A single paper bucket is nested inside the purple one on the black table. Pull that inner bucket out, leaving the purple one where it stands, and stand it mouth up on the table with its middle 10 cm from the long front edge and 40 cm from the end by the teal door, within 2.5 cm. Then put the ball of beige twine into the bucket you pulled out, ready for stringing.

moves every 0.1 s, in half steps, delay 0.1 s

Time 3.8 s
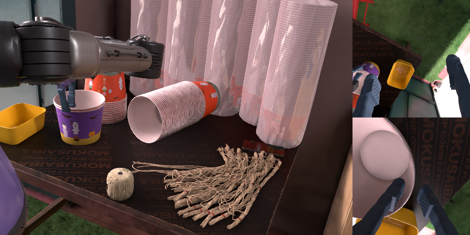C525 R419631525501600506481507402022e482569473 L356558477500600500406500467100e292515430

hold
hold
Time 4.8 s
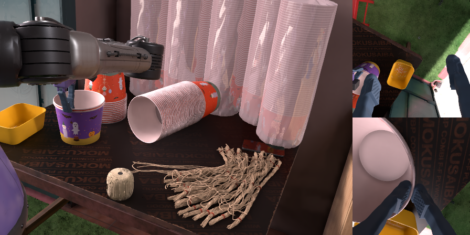C525 R419632525501600506481507402003e482569473 L356558477500600500406500467100e292515430

R500472500
R500460500
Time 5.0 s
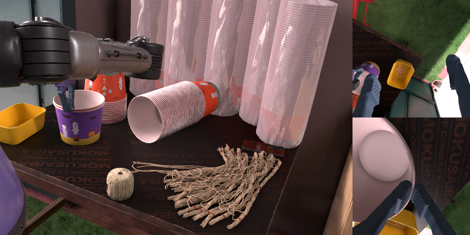C525 R419630525501600506481507402003e482568473 L356558477500600500406500467100e292515430

R500460500
R500472500
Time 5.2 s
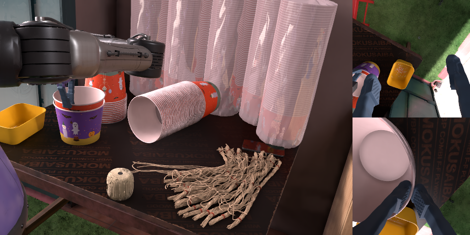C525 R419626525501600507481507402003e483566473 L356558477500600500406500467100e292515430

R500488500
hold
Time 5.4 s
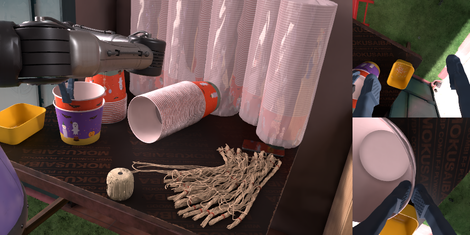C525 R419623525501600506481507402003e483566473 L356558477500600500406500467100e292515430

hold
R500476500
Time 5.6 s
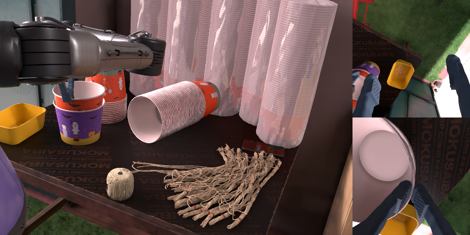C525 R419623525501600506481506402003e483566473 L356558477500600500406500467100e292515430

R500450500
R500424500e503464505
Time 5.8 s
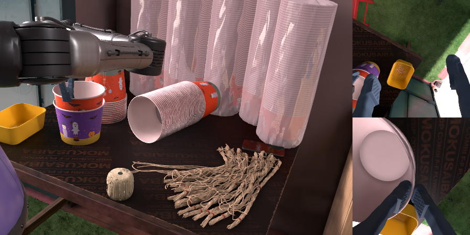C525 R419619525501600507481507402003e483564473 L356558477500600500406500467100e292515430

R499408498
R503400493
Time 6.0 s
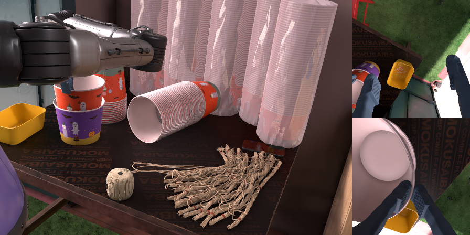C525 R419610525501600507481507402003e483559474 L356557477500600500406500467100e292515431

R504404482
R512430452
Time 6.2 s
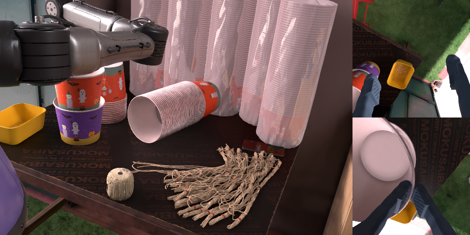C525 R420599523501600507481507402003e484556474 L356558477500600500406500467100e292515431

R519458423
R523482405500500500500
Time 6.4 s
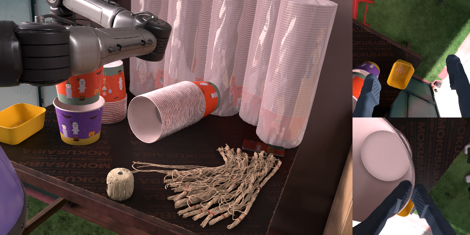C525 R421592517501600507481507402003e489554471 L356558477500600500406500467100e292515430

R524498399
R524504399
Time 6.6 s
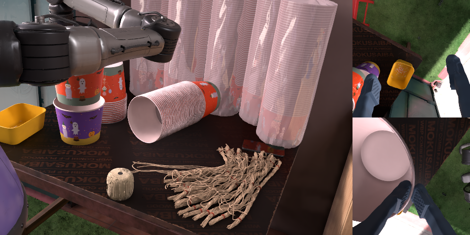C525 R424590506501600508481508402003e495554467 L356558477500600500406500467100e292515431

R524508399e550492457
R521524406e547494456
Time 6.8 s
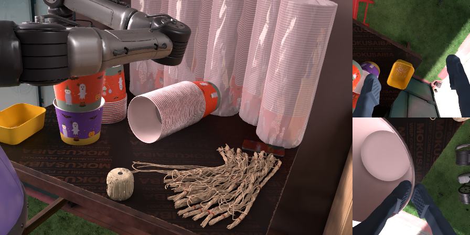C525 R426591495501600508481508402003e500553462 L356558477500600500406500467100e292515431

R520544417
R513570442
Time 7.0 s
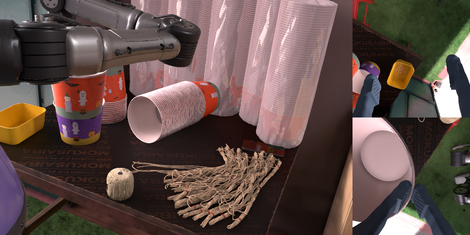C525 R429594485501600508481508402003e505554457 L356557477500600500406500467100e292515431

R507586468
R502592486
